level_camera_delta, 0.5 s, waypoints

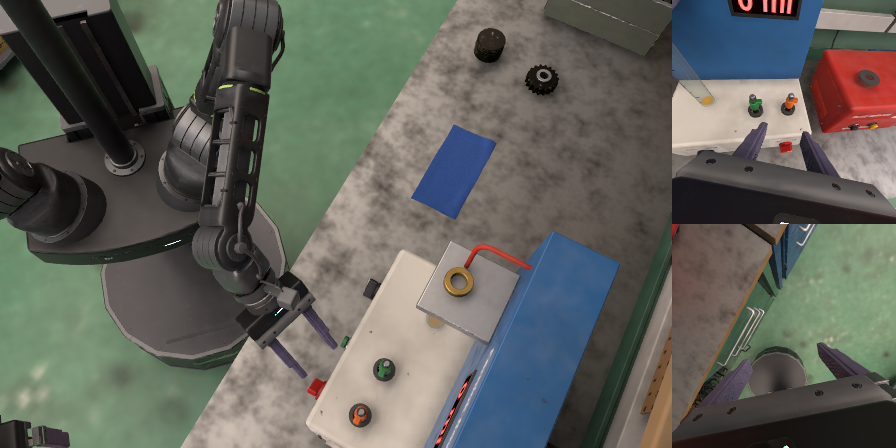R -502 1053 38, 0 100 0, -96 0 -27, 110. L -39 1015 184, 47 76 -45, -72 4 -69, 56. Camera 2120, 0 93 38, 100 0 0

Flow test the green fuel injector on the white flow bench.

R500500500500500500500 L576538511466469464496
